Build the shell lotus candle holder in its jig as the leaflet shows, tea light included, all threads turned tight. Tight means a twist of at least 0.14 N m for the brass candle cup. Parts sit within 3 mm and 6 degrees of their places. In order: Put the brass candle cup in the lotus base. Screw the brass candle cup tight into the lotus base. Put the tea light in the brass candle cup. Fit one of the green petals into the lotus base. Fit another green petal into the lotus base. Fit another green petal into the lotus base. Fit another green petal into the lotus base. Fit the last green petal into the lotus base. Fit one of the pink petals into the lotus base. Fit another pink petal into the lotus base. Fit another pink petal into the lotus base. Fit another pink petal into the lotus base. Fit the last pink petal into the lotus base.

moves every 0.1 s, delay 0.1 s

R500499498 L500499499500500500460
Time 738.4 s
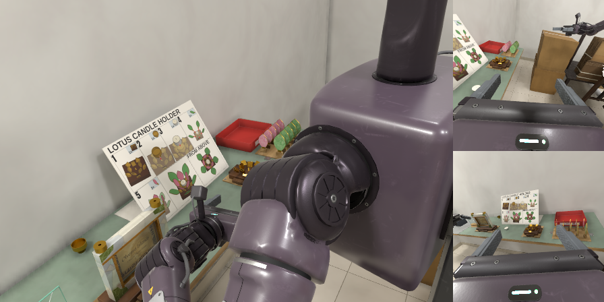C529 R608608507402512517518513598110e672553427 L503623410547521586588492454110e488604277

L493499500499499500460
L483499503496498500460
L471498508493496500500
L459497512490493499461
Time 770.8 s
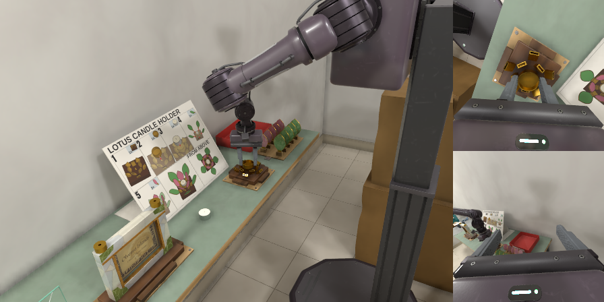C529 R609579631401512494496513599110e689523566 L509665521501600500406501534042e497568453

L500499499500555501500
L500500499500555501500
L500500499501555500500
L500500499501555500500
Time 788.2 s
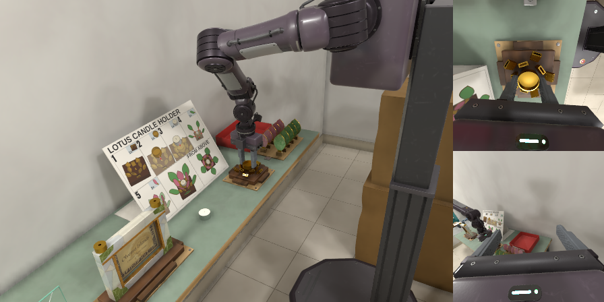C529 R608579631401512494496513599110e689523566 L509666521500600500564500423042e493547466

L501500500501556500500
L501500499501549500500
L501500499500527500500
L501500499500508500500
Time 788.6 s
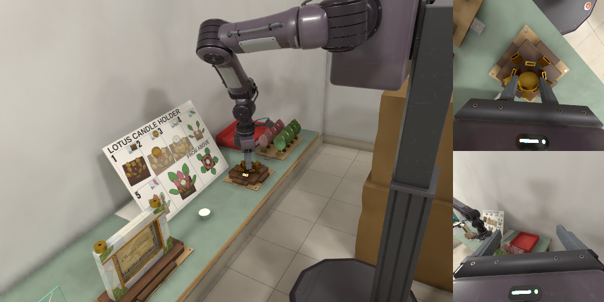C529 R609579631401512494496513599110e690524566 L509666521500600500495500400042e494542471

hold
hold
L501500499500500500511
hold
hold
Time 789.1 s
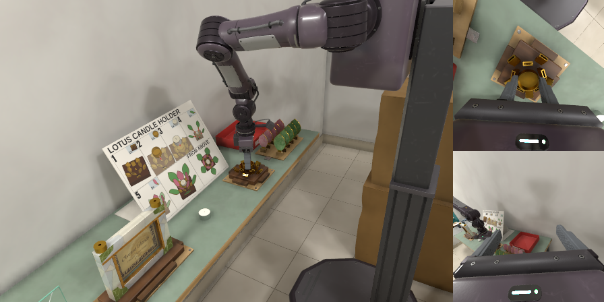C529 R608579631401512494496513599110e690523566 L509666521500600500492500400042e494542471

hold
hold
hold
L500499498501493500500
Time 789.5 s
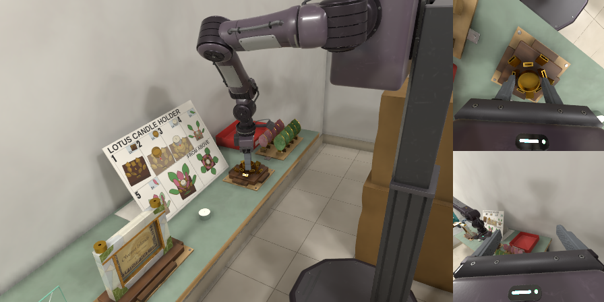C529 R609579631401512494496513599110e690523566 L509666521500600500492500400053e495542471

L500499498501473500500
L500500498500455500500
L500500499500448500500
L500499499500447500500
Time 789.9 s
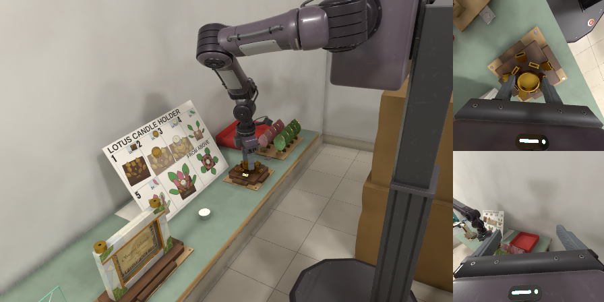C529 R609579631401512494496513599110e690523566 L509666521500600500547500412053e493548466

L500499499500447500500
L500500499500447500500
L500500499500446500500
L501499499500447500500
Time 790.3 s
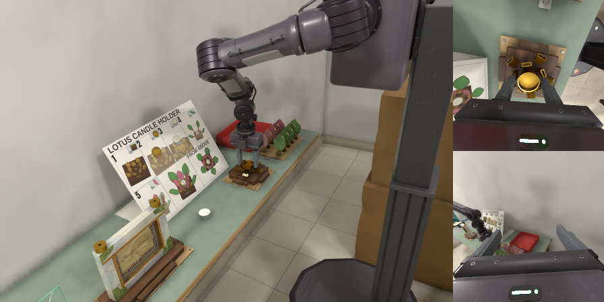C529 R609579631401512494496513599110e690523566 L509666521500600500597500474053e493555461

L500499498500447500500
L500500499500447500500
L500500499500447500500
L501500499500447500500
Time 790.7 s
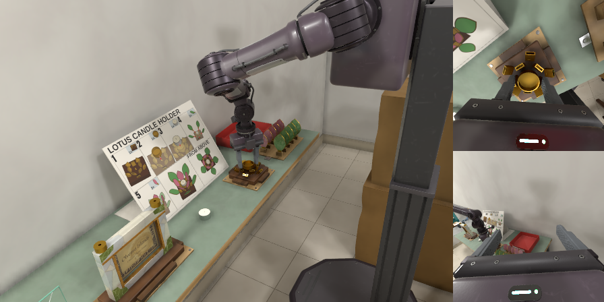C529 R609579631401512494496513599110e690523566 L509666521500600500586500552053e495562457

L500499499500447500500
L500499499500447500500
L500500498500447500500
L501500498500447500500
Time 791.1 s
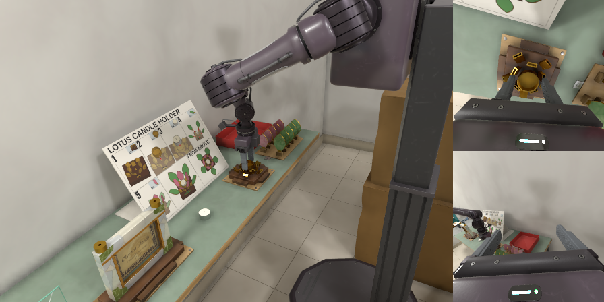C529 R609579631401512494496513599110e690523566 L509666521500600500522500598053e497569453

L501500499500447500500
L501500499500447500500
L500499499500447500500
L500499499500447500500e506509498
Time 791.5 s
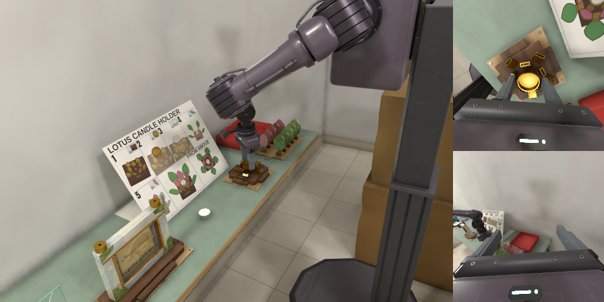C529 R609579631401512494496513599110e690523566 L509666521500600500444500583053e500575450

L500500499500447500500
L500500499500447500500
L501500498500447500500
L501499499500453500460e501502501
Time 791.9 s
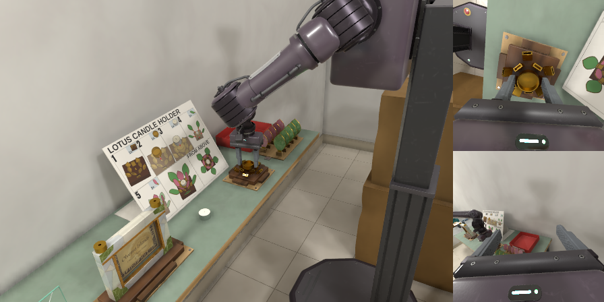C529 R608579631401512494496513599110e690523566 L509666521500600500401500517053e503579449

L501499499500474500460
L500499499500492500460
hold
L500499499500500500460
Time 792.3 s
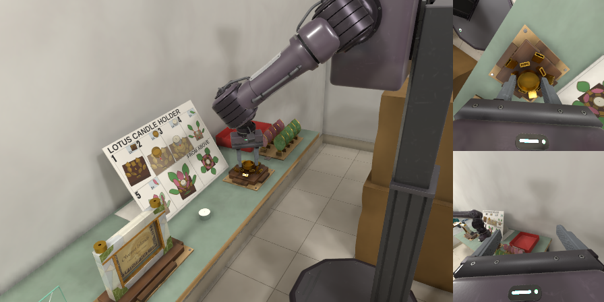C529 R608579631401512494496513599110e690524566 L509666521500600500400500494042e503579449

L500499499500500500490
L500499499500507500490
L500499499500528500490
L500499499500547500500
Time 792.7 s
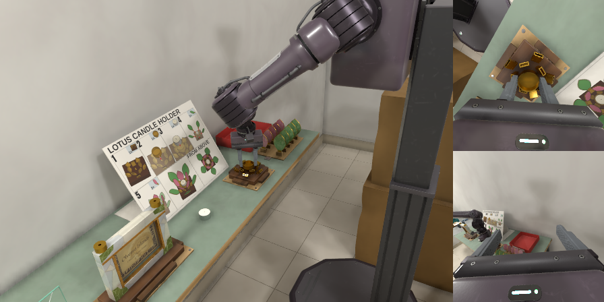C529 R609579631401512494496513599110e690524566 L509666521500600500401500512042e502578450

L500499499501554500500
L500499499501555500500e491485506
L500499499500555500500
L500499499500555501500
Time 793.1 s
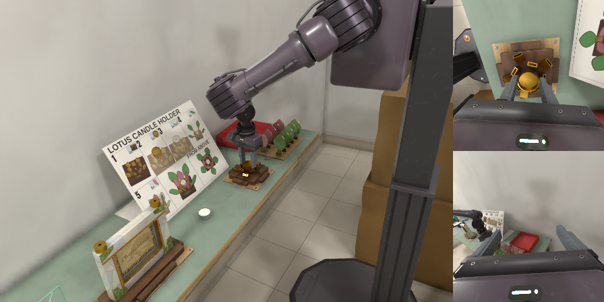C529 R609579631401512494496513599110e690524566 L509666521501600500442500581042e499572452

L500500499500555501500
L500499499500555500500
L500500499501555500500
L500500499501555500500
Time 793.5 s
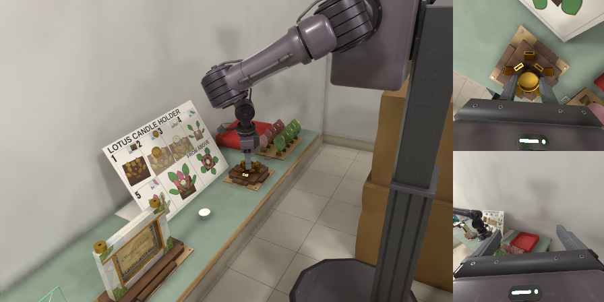C529 R609579631401512494496513599110e690524566 L509666521501600500521500598042e496566454

L500500499501555500500e495483511
L500500499501555500500
L500500499501555500500
L500500499501555500500
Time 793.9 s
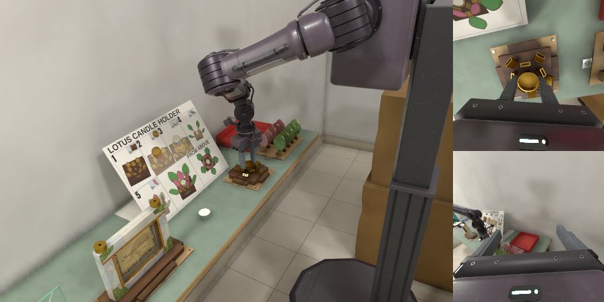C529 R609579631401512494496513599110e689523566 L509666521501600500587500549042e494559459

L500500499501555500500
L500500499501554500500
L500500499501547500500
L500499499500542500500
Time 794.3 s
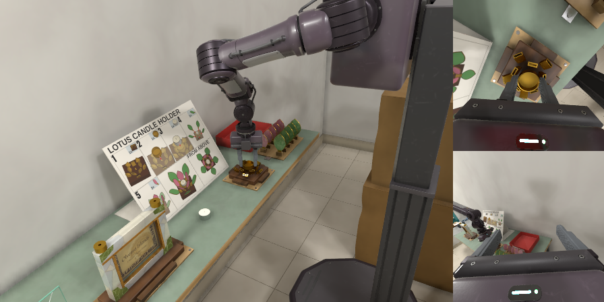C529 R609579631401512494496513599110e689523566 L509666521501600500596499474042e493553463

L500499499500540501500
L500499500501540501500
L500499499501540500500e501494507
L500499499500541500500
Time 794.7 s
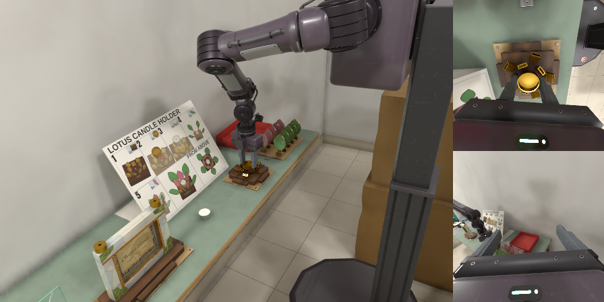C529 R609579631401512494496513599110e690523566 L510666521500600500565500424043e493548466

L500499499500541500500
L500499499500540500500
L500499499501541500500
L500499499501536500500
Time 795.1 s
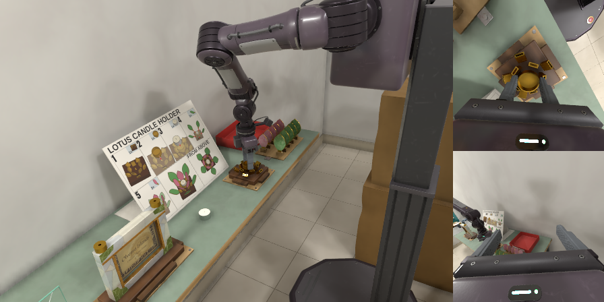C529 R609579631401512494496513599110e690523566 L509666521501600500510500401042e494543470

L500499499500520500500
hold
hold
L501499499500501501515
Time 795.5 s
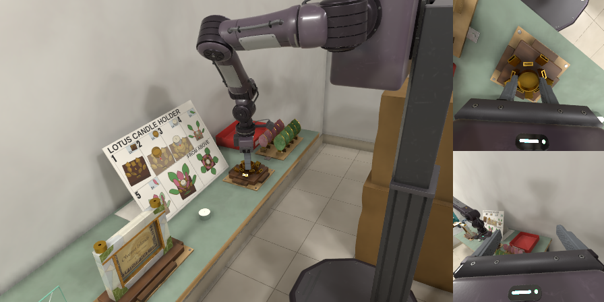C529 R608579631401512494496513599110e690523566 L509666521501600500494500400042e495542471

hold
hold
hold
hold
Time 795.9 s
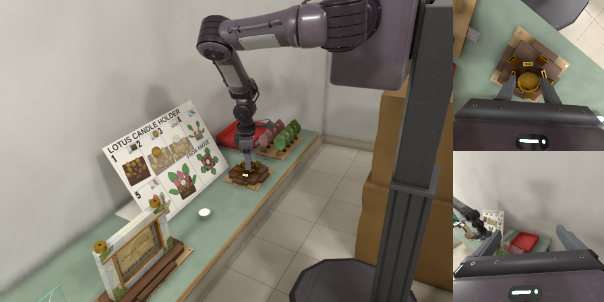C529 R609579631401512494496513599110e690523566 L509666521500600500493500400057e495542472

L500500499
L500497499
L500487498
L498480495501495500503
L493482488502484501500
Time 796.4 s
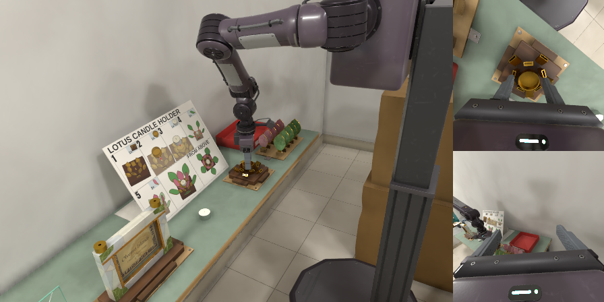C529 R608579631401512494496513599110e690523566 L509663521500600500493500400057e493538470

L488488482503475501500
L486492479504470502500
L485494478504469502500e491506466
L486495479503469502500e493513464
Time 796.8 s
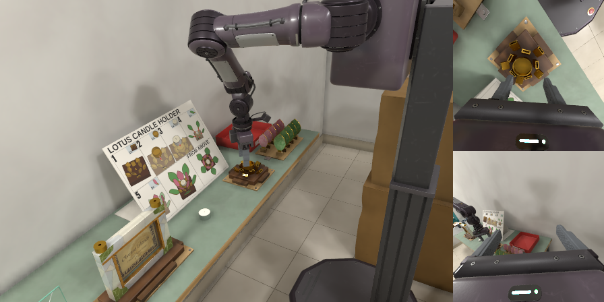C529 R608579631401512494496513599110e690523566 L504658513497600504532505405060e489538456

L486495479503469502500e495511465
L486495479504470502500
L486495479504470502500
L485495478504469502500
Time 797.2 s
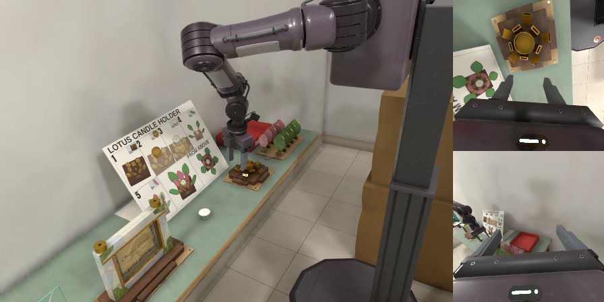C529 R609579631401512494496513599110e690524566 L498656505491599507571511430060e487541441

L485496478504469502500
L486498478504470501500
L486500478505470501500
L486501479506469501500
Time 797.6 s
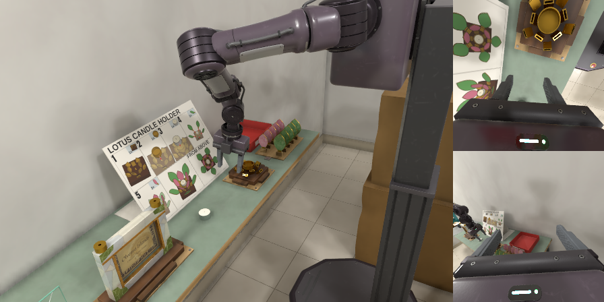C529 R608579631401512494496513599110e690524566 L490654494485599508596516476060e488542429

L486503479506469501500
L486504479507470501500
L486505479508471500500
L486506478508471500500e507501476
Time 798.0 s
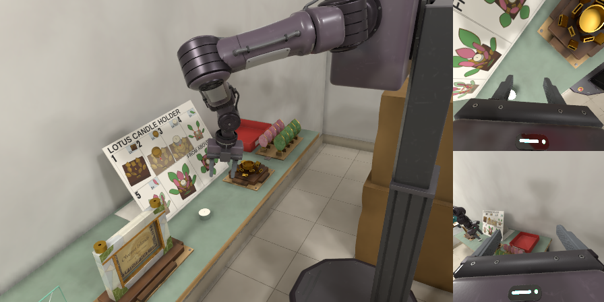C529 R609579631401512494496513599110e689524566 L485656487481598509597518518060e491545417

L486507478509470501500
L486507479509470501500
L486508479508470500500
L486508479509471500500
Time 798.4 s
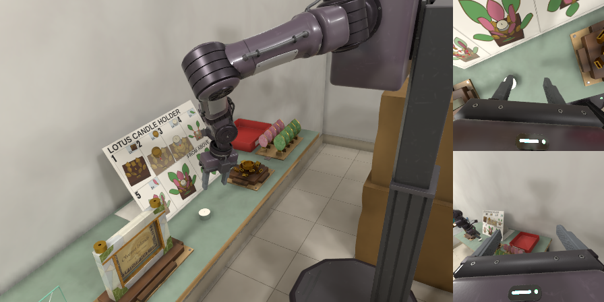C529 R609579631401512494496513599110e689524566 L479659477475596512578513561060e495546408

L486508478509471501500
L486508478508471501500
L487510481507474500500
L491513486505482500500
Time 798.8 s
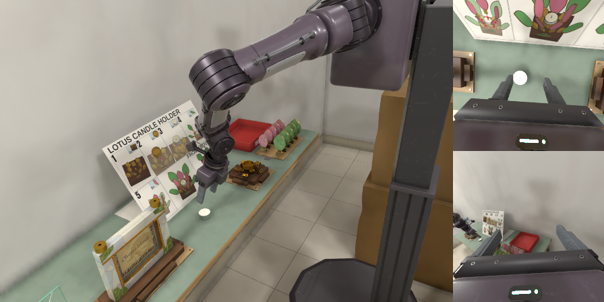C529 R609579631401512494496513599110e689524566 L472663469469595511544503590060e499548401

L495513492503490501500
L499507497
L501502499501499500500
hold
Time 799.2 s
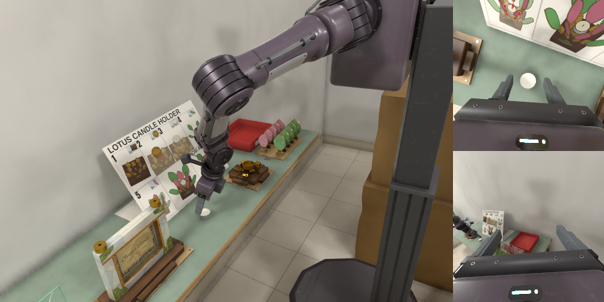C529 R608579631401512494496513599110e689524566 L470667466467594511531500595060e499550402

hold
hold
hold
L500508498500500500496
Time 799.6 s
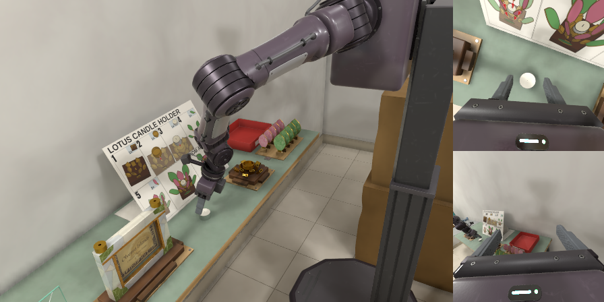C529 R608579631401512494496513599110e689524566 L471667466468594511531500595060e499550401

L501515498
L502517498e496506510
L501514499500501500500
L500508499500501500496
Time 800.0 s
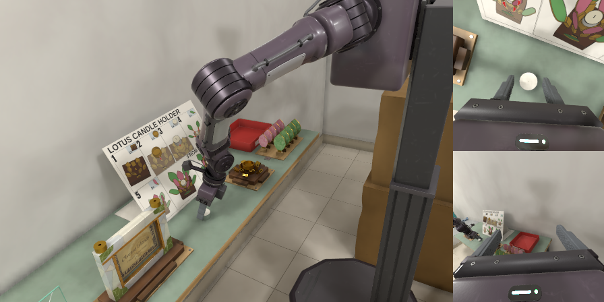C529 R608579631401512494496513599110e689524566 L471674466468594511531500595056e498552405

L501504498500500500500
L501500499500500500496
hold
hold
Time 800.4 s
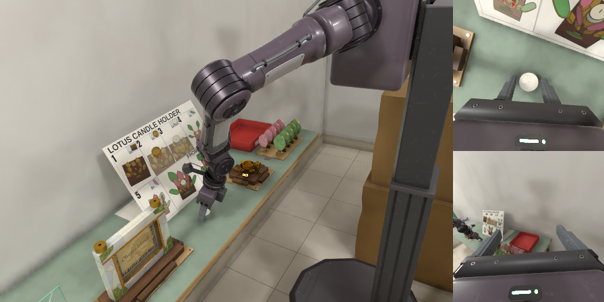C529 R609579631401512494496513599110e689524566 L471675465468594511532500595048e498553405

L500500499500500500496
hold
L500500499500500500496
hold
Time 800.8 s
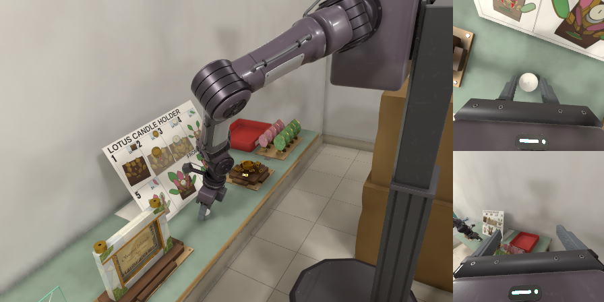C529 R608579631401512494496513599110e689524566 L471675466468594511532500595040e498553406

L501499499500500500496
hold
L500500499500500501496
hold
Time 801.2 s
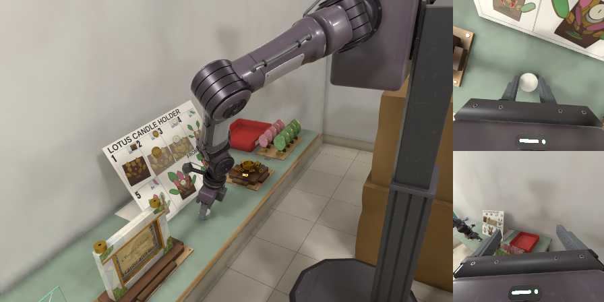C529 R608579631401512494496513599110e689524566 L471675466467594510532500595037e498553406

hold
hold
L501489500
L503479503501501500500
L511477515501505500500
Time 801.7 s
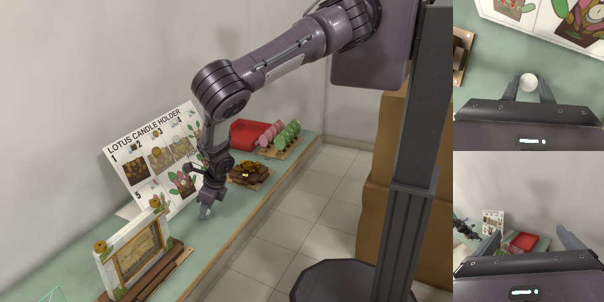C529 R608579631401512494496513599110e689524566 L471672466467594511532500595037e498551403

L521480529500510500500
L527483539499514500500
L529487543500515500500
L530488544500515500500e489504527
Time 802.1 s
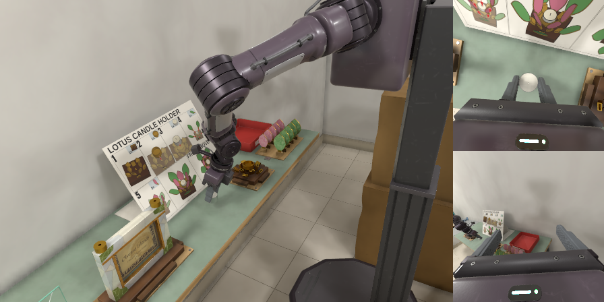C529 R609579631401512495496513599110e689524566 L480664480470594516547500588037e496551409

L531488544500516500500e488502531
L532488543500516499500
L532488543500515499500
L532488543501515500500
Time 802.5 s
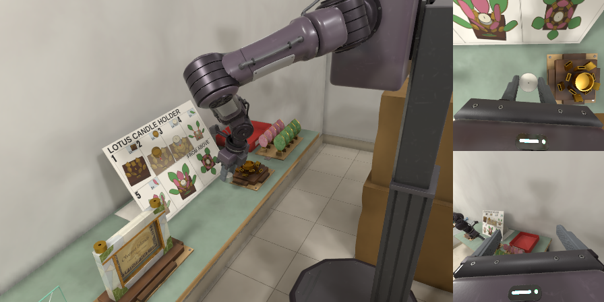C529 R608579631401512494496513599110e689524566 L494659499475594522567500575037e491553423

L531489542501515500500
L528493538500514500500
L523498531500512500500
L514506518500507500500
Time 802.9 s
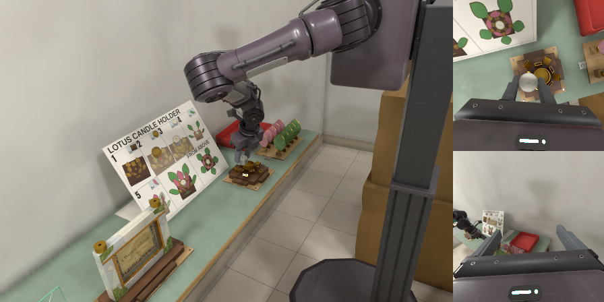C529 R609579631401512494496513599110e689524566 L508655519481594528582500557037e490556438

L506512506500503500500e502505513
L502510500e501503506
Le500501502
hold
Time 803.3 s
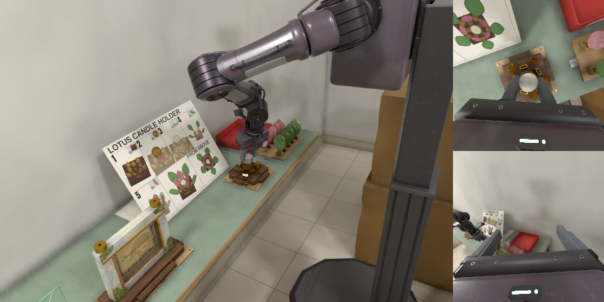C529 R608579631401512494496513599110e690523566 L509659521481594528584500555037e491557441

hold
hold
hold
L500501500
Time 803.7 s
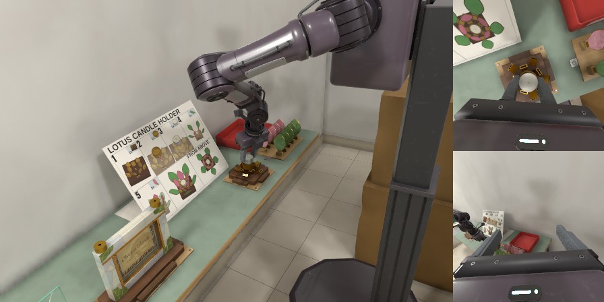C529 R609579631401512494496513599110e690524566 L509659521481594528584500555037e491557441

L500502499
L500502499
L500502499
L500503499
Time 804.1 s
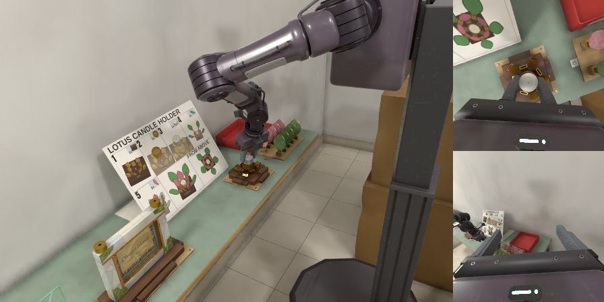C529 R608579631401512494496513599110e690524566 L509660521481594528584500555037e491558441

L500504499
L500504499
L501504498
L500506499
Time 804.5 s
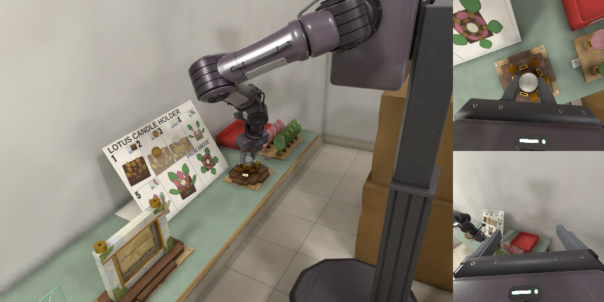C529 R609579631401512494496513599110e690524566 L509661521481594529584500555037e491559441

L500499499
L499497500
hold
hold
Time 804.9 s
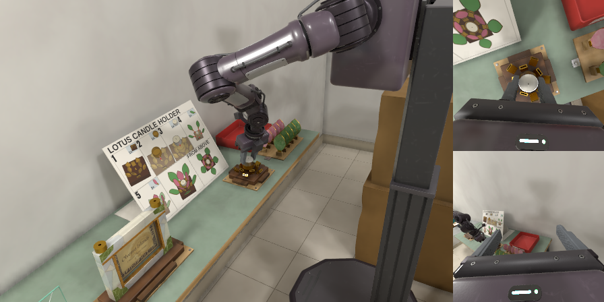C529 R608579631401512494496513599110e689524566 L509662522481594528584500555037e491559442

hold
hold
hold
L500499499
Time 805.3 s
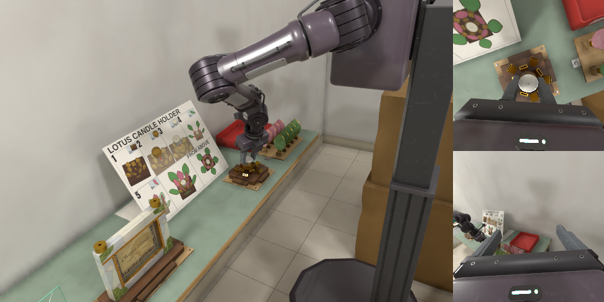C529 R609579631401512494496513599110e690524566 L509662521481594528584500555037e491559441

L499498500
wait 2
L500500499
L500502499
L500504499
